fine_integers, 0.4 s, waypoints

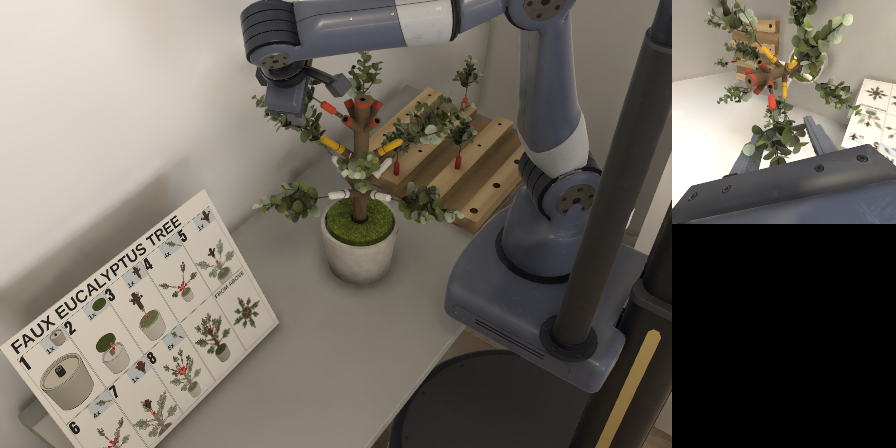R 413 219 469, 22 -51 -83, -35 75 -56, 57. Base. Camera -217 965 1173, 43 -56 -71, -80 -60 -1
41325,21949,46938,-6242,28335,-8636,5699,0,0,0

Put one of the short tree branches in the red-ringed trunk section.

41427,21675,46857,-6238,28330,-8641,4736,11,-9,3
